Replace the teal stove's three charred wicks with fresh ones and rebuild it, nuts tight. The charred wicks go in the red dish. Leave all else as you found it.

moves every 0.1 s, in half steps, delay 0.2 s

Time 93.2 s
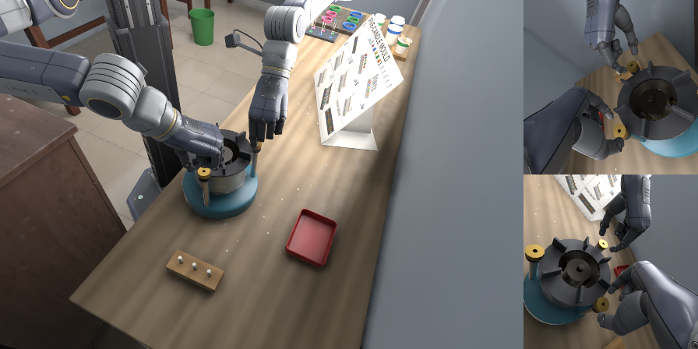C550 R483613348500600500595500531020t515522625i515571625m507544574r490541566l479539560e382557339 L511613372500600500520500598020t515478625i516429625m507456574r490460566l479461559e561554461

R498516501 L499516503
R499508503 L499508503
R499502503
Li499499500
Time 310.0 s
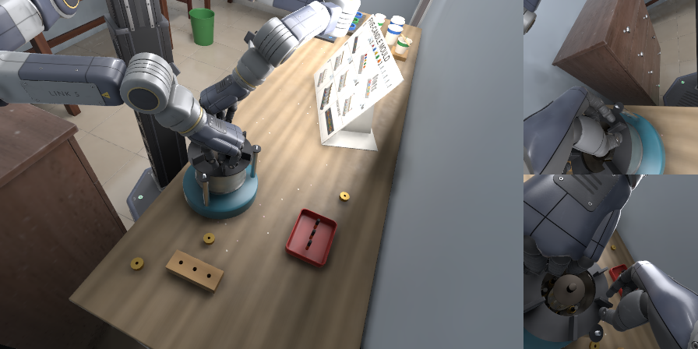C550 R493615353500600498598500519013t515527625i515566625m506544566r490541559l478541553e391565338 L487615383500600498598500520013t515473625i516432626m506456566r490458559l478459553e558570448

R485468463500492500500m500499503r500500502l500500502 L548470492500478500500m500500505r500500502l500500502
R480494443500488500500m500500502r500500502 L568482488500470500500m500500502r500500502e510490543
R477518432500484500500m500501501 L580488484500464500500m500500501r500500502l501500502e509488546
R477552436501480502500m500501501r500500501 L580496484500462500500m500500501e509490544
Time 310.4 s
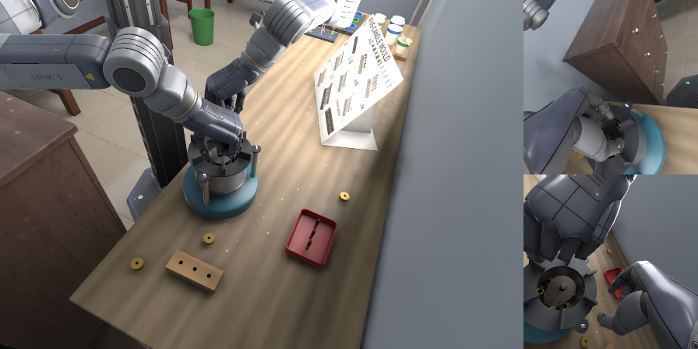C550 R491605348500600498597500524020t515522625i515572625m506543573r490541564l478540558e389561338 L493606382501600498596500529021t515479625i515428626m506457573r490459564l478460557e559566452

R481576447501478502500r500500501 L576500485500462500500l500500502
R487588460500476500500 L574498486500462500500r500501501
R489598472500476500500e521554509 L572500487500462500500
R492600484500476500500e525548509 L568502488500462500500
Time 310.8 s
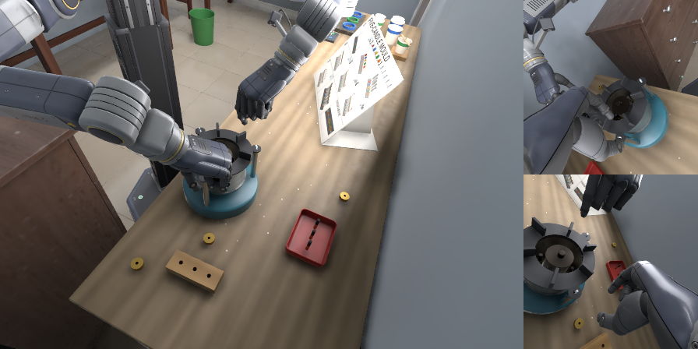C550 R487615335500600499593500537021t515522625i515572625m506544574r490540566l478539559e389570338 L510604379501600499584500555021t515479625i515428626m506457574r490459566l479460559e561564462

R494594491500478500500e528544511 L567504489500462500500
R496584495498484501500e525538509 L565506490500462500500
R499572498498488501500e523532510 L564508488499462498500
R500556500500492500500e519526510 L562510489499462498500
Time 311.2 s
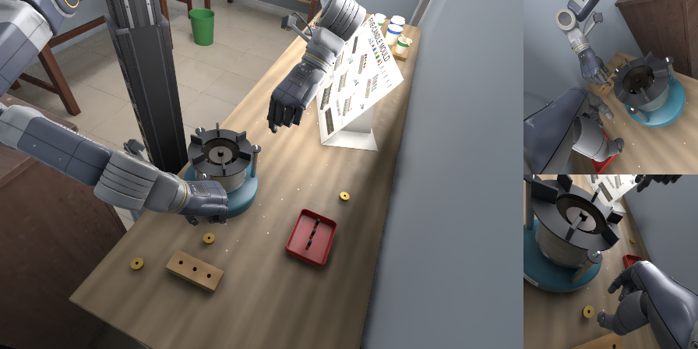C550 R486636330500600501585500553021t515522625i515572625m506544574r490540566l478539559e393582341 L526605376500600499565500576021t515479625i515428626m506457574r490460566l478461560e562563469

R498540501500496500500 L562512489500462500500
R498520501 L562514489500462500500
R499506503 L560516487500462500500
L560520487499462498500e500494500
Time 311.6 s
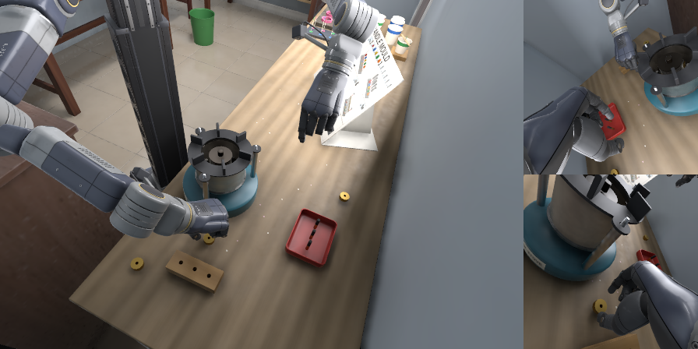C550 R486649329500600500581500558021t515522625i515572625m506544574r490540566l478539559e397588342 L541607373500600500540500592021t515479625i515428626m506457574r490460566l478461560e562562473

L558524490499462498500e500490496
Re502500499 L558528490500462500500e500496494
Re504496499 L558532488500462500500e500502489
L553538488499462498500e499502487
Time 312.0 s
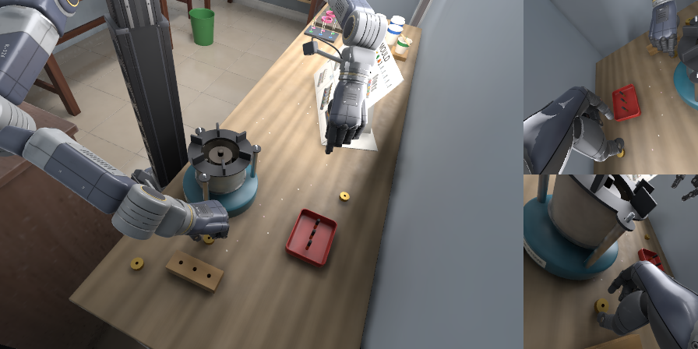C550 R486650329500600500581500558021t515522625i515572625m506544574r490540566l478539559e397588343 L554612370500600500511500599021t515479625i515428626m506457574r490460566l478461560e562560473

L550546491499462498500e500510483
L546554493500462500500e500514483
L540560493500462500500e499514477
L534566493499462498500
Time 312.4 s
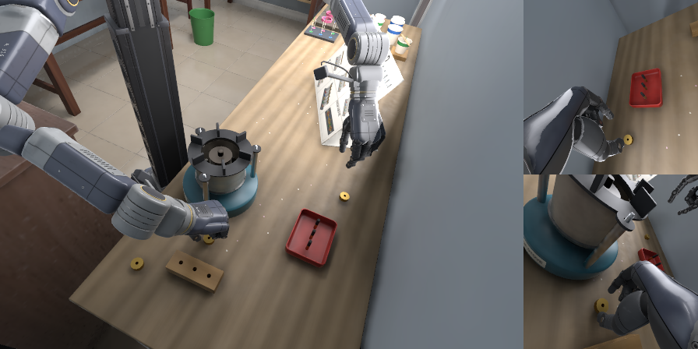C550 R486650329500600500581500558021t515522625i515572625m506544574r490540566l478539559e397587343 L567621367500600500482500598021t515479625i515428626m506457574r490460566l478461560e562561471

L526572494499462498500
L516576498500466500500
L510570498500472500500e493536472
L504556500500480500500e494528479
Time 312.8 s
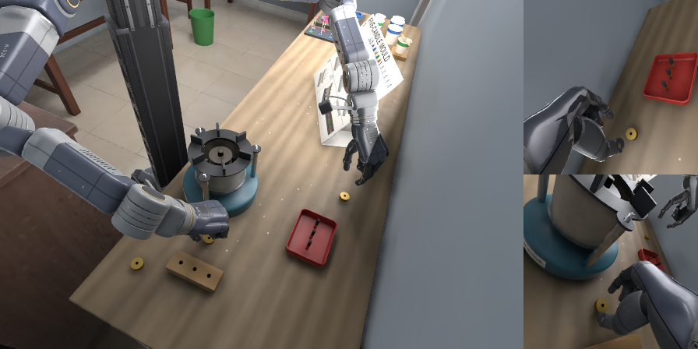C550 R486650329500600500581500558021t515522625i515572625m506544574r490540566l478539559e397588342 L575636366500600500455500589021t515479625i515428626m506457574r490460566l478461560e561566466

L501542502499490498500e494524485
L498522501499496498500
hold
hold
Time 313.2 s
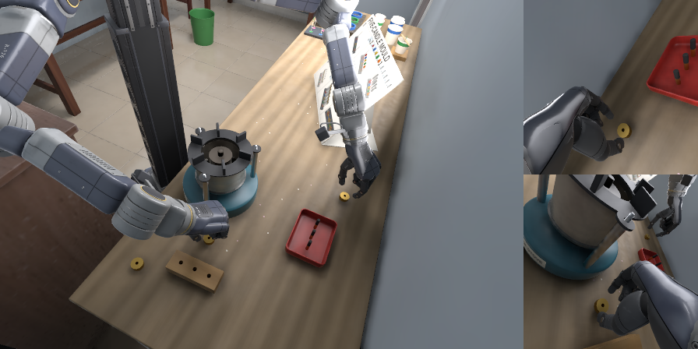C550 R486650329500600500581500558021t515522625i515572625m506544574r490540566l478539559e397588342 L577649365500600500442500581021t515479625i515428626m506457574r490460566l478461560e560573462

hold
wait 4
R499508498 L496508501
R501520497 L496518501
R502524499 L497524499
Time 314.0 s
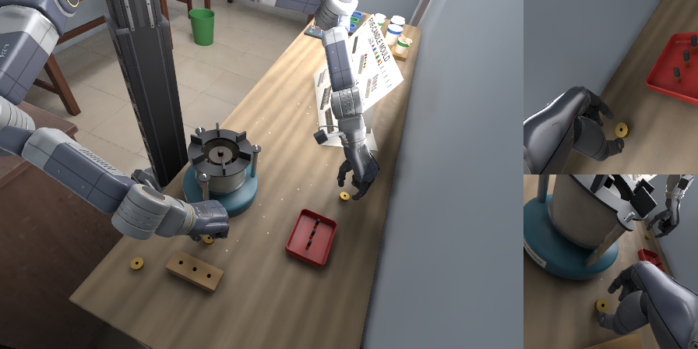C550 R486650329500600500581500558021t515522625i515572625m506544574r490540566l478539559e397588343 L577650365500600500442500581021t515479625i515428626m506457574r490460566l478461560e560573462

R499524498 L498524501
R498522501499500498500 L498520501
R499516503 L498516501
R498508501 L498508501
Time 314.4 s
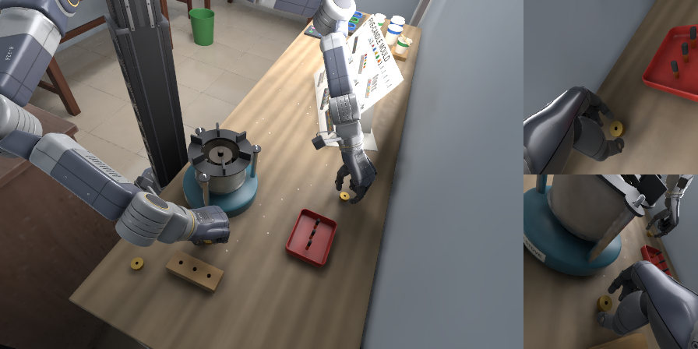C550 R486655329500600500581500558021t515522625i515572625m506544574r490540566l478539559e399590344 L576655365500600500442500581021t515479625i515428626m506457574r490460566l478461560e559577461

hold
hold
Rt500505500i500496500 Lt500495500i500505500
Ri500491500 Lt500494500i500506500
Rt500506500i500496500 Lt500494500i500506500
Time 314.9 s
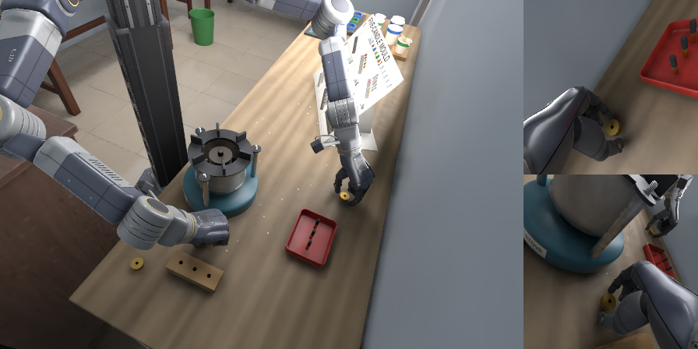C550 R486657329500600500581500558021t515522625i515572625m506544574r490540566l478539559e399591344 L576657365500600500442500581021t515479625i515428626m506457574r490460566l478461560e559578461

R499500503t499506499i500495500 Lt500495500i500505500
Rt500505499 Lt500495499i500506499
Rt501512497i502488497m500500498r500500498l501500499 Lt501488496i502513496m500500497r500500497l501500498
Rt502519494i503481493m500500497r500500497l501500497 Lt502480494i503520493
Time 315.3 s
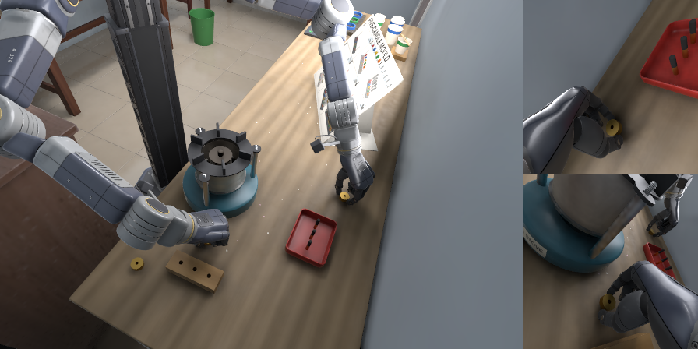C550 R486657328500600500581500558014t515526625i515566625m507544574r490540566l478539559e399591344 L576657365500600500442500581013t515473625i515434626m507457574r490460566l478461560e559578461

Rt502521493i503479492m500500497r500500497 Lt502479493i503520492m500500497r500500497l501500497
Rm500500497r500500497l501500497 Lt502478493i504521492m500500497r500500497
Rm500500497r500500497 Lm500500497r500500497l501500498
Rm500500497r500500497l500500498 Lm500500497r500500497l500500498
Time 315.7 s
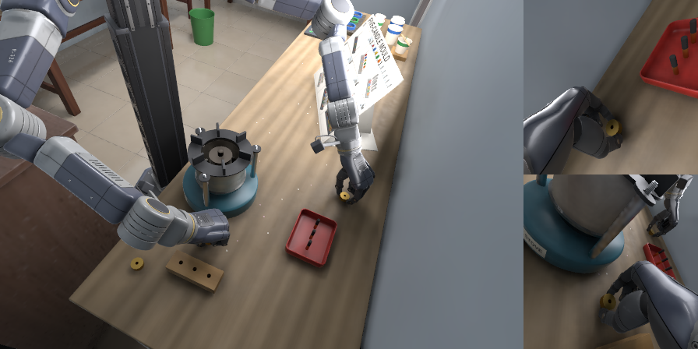C550 R486658329500600500581500558010t516528624i515564625m507544571r490540563l479539557e399591344 L577658365500600500442500581010t515472624i515436625m507457571r490460564l479460557e559578461

Rm500500497r500500497l500500498 Lm500500497r500500497l500500498
hold
R499496503m500500497r500501497l500501498 L499496503m500500497r500499497l500499498
R499484503500498500500 L499482503
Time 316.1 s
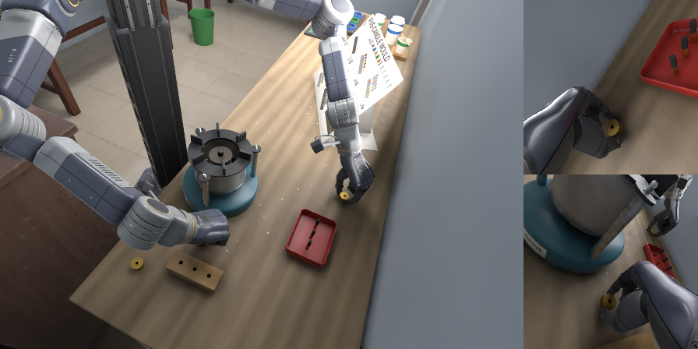C550 R486658329500600500581500558010t516529624i515564625m507544567r490540560l479539554e399591344 L576657365500600500442500581010t515472624i517436625m507456567r490460560l479460554e559578461

R498466501500496500500m500500497 L496464501
R498444501500488500500 L494444502500496500500m500499498r500499499l500499498e508466503
R497428503500478500500m500501499r500501499l500501499 L493428503500494500500e509458501
R498418505500470500500 L488414503500492500500e508454503
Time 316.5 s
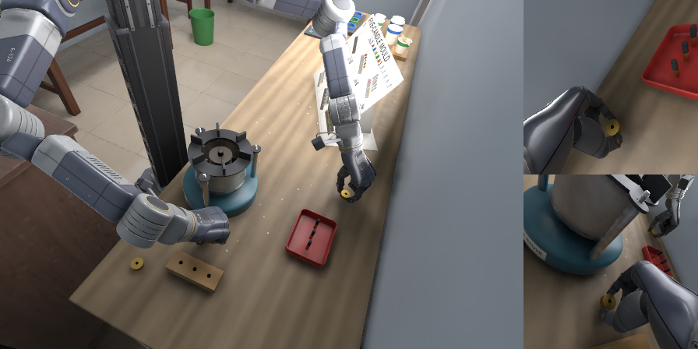C550 R486654329500600500580500560010t516529624i515564625m507544564r490541557l478540552e399590344 L576654365500600500442500581010t515472624i517436625m507456564r490460557l478459553e559576462

R498414505500466500500 L482404503500490500500t503478493r499498499e507448506
R498414507500464500500r499502499l500501500 L472402505500488500500e504448500
R497418510500464500500 L463404504500488500500e504448499
R496422512500464500500 L451412506501488502500e500448494
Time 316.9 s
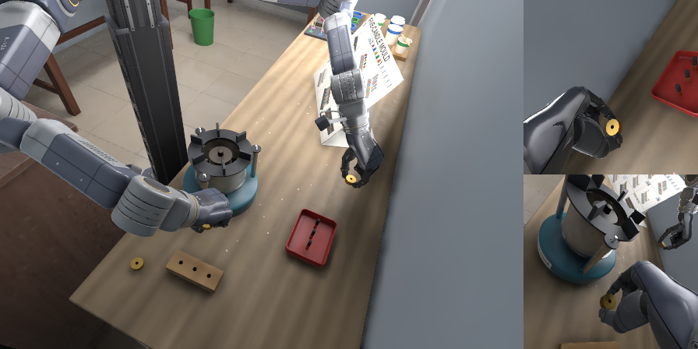C550 R486637329500600500566500575011t516529624i515564625m507545563r490542556l478541551e402581340 L574636365500600500437500577011t515472624i517436625m507455563r490458556l478459551e561566463

R495424515500466500500 L441420508501488502500e497456488
R497424519500466500500 L430428508500488500500e495458483
R494428524501464502500 L420438510500488500500e493460477
R492432535501466502500 L411450509500488500500e491466467
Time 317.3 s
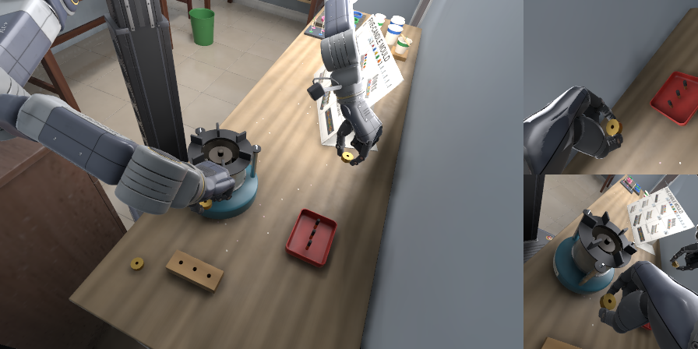C550 R486620331501600500543500590011t516529624i515564625m507545563r490543556l478542551e409571339 L564617366500600500430500571011t516472624i517436625m507455563r490457556l478458551e561555463

R492442544500470500500 L406462511500486500500e490474459
R490464551500472500500 L401472511501488502500e487478449
R489488554500476500500 L399482512503488501500e484482442
R491514542500482500500 L401490511502488499500e478486433
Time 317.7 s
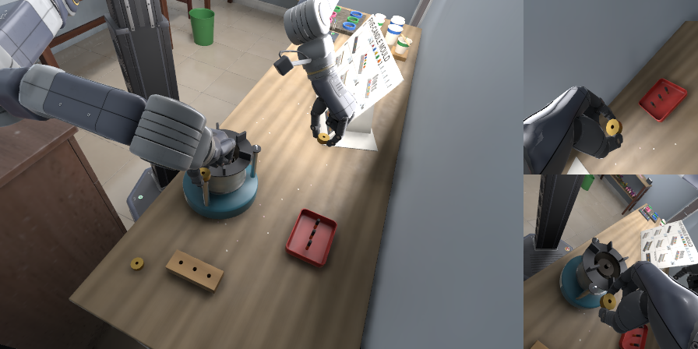C550 R485605338500600500519500598011t516529624i515564625m507545563r490543556l478542551e413564338 L546605368500600499423501564011t516472624i517436625m507455563r490457556l478458551e560547457

R493532526501486502500 L404498512500490500500e476492432
R496536512503492501500 L414504510500492500500e474498435
R498532507 L426510510501492502500e475506441
R499520503 L443520507501494502500e479514452
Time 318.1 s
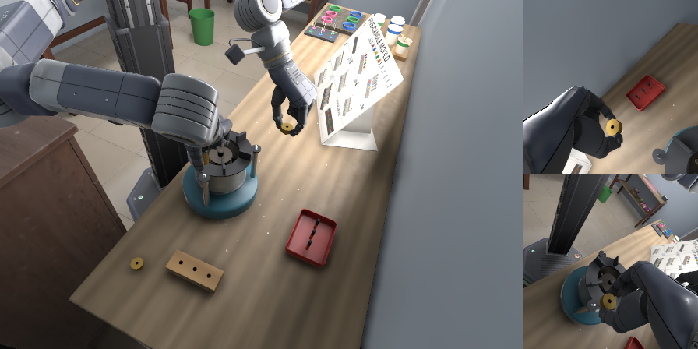C550 R483607347500600500504500600011t516529624i515564625m507545563r490543556l478542551e413566339 L524603371500600499418501557011t516472624i517436625m507455563r490457556l478458551e555543444

L460528507500496500500e484516463
L478532504t504478493e491516478
L493530503
L501518502
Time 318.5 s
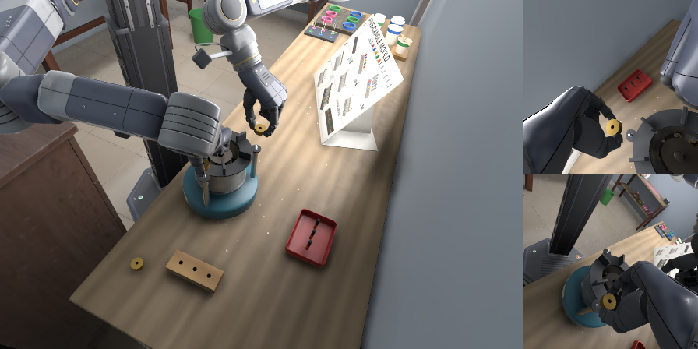C550 R483612348500600501503499600011t516529624i515564625m507545563r490543556l478542551e413568339 L511607372500600499415500553011t516472624i517436625m507455563r490457556l478458551e551545433

R499498503
hold
hold
R499498503499484498500 L498498501500486500500
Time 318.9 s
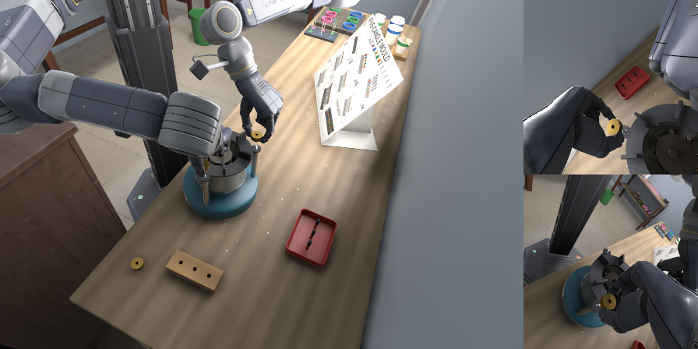C550 R483612348500600501503499600011t516529624i515564625m507545563r490543556l478542551e413568339 L511612372500600500415500553011t518472624i517436625m507455563r490457556l478458551e550548432

R499498503499470498500 L499498503500470500500
R499498503500466500500e537484507 L499498503500466500500e475490469
R498500501499468503500e533476507 L498498501500468500500t500478493i501520493e474474472
R499498503498480501500 L499498503500480500500
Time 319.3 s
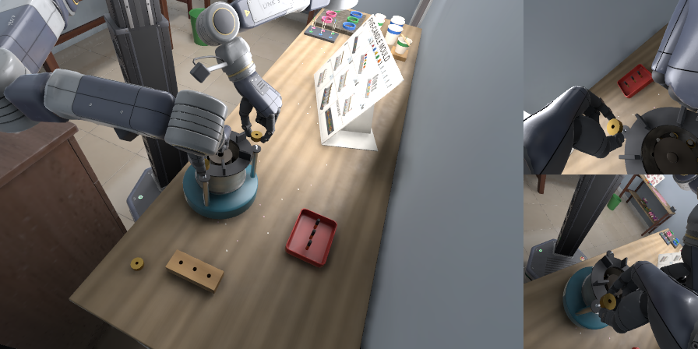C550 R483612348501600500492500600011t516529624i515564625m507545563r490543556l478542551e416568339 L511612372500600500410500543011t518472624i517436625m507455563r490457556l478458551e549549429

hold
Rt500520494i503479493 L499498503
hold
hold
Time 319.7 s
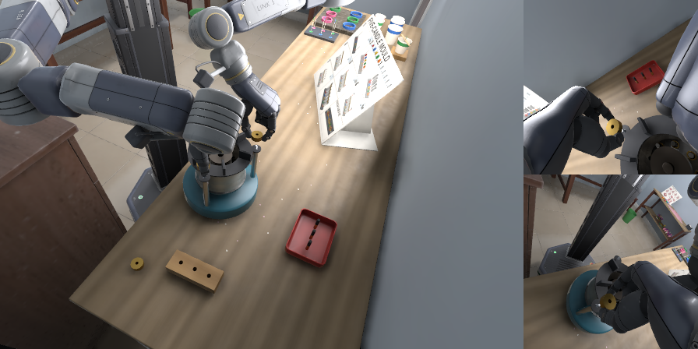C550 R483612348500600500477500597011t516529624i515564625m507545563r490543556l478542551e420565340 L511612372500600500404500529010t518471624i515436625m507456563r490457556l478458551e546545426

Le504518500
Le506540498
Lt499479493i504521493m500499500e506540500
hold
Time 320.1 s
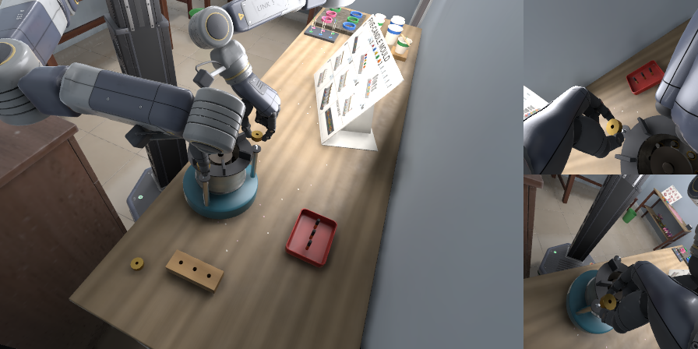C550 R483612348500600500477500597011t514528624i515564625m507545563r490543556l478542551e420565340 L511612372500600500404500529010t518471624i515436625m507456563r490457556l478458551e546547426

hold
hold
hold
R498500501 L498500501
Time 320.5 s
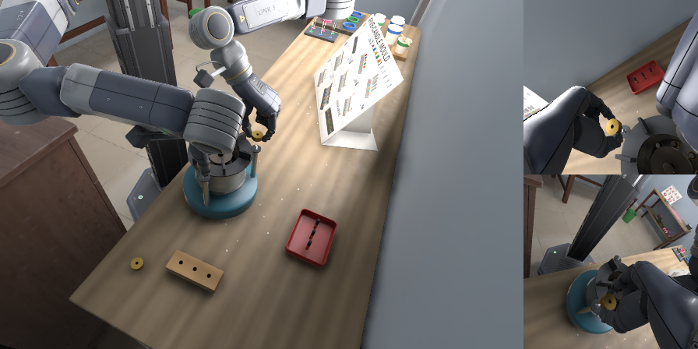C550 R483612348500600500477500597011t514528624i515564625m507545563r490543556l478542551e420565340 L511612372500600500404500529011t516471624i516436626m507455563r490457556l478458551e547552426

R498504501 L499504503
R497508503 L499508503e500494500
R497510503 L499510503e497486499
R499510503t503521494 L499510503e491484495
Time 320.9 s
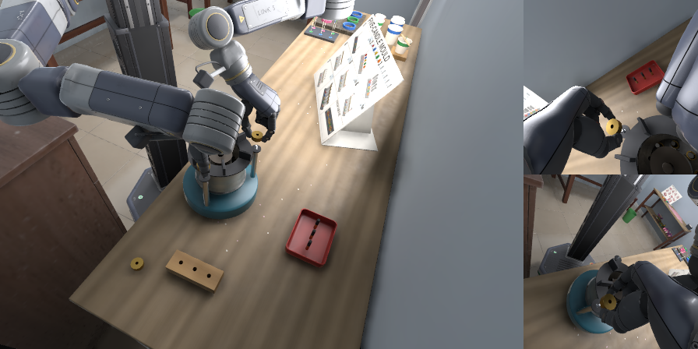C550 R483612348500600500477500597011t514528624i515564625m507545563r490543556l478542551e420565340 L511612372500600500404500529011t515471624i517435626m507455563r490457556l478458551e547552426

R499510503 L499508503e491486495
R499508503 L499508503e497490499
R499508503 L499510503e497488499
R499510503 L499510503e494490496
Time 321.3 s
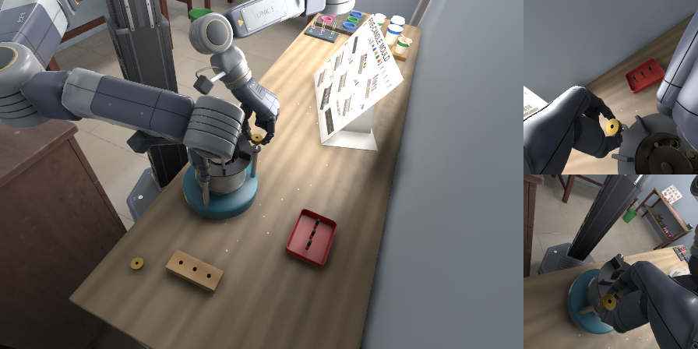C550 R483615348500600500477500597011t515528624i515564625m507545563r490543556l478542551e420566340 L511615372500600500404500529011t515471624i517435626m507455563r490457556l478458551e546548425

R499510503 L498508501e497496497
R497508503 L498508501
R499508503 L499508503
R499508503 L499508503
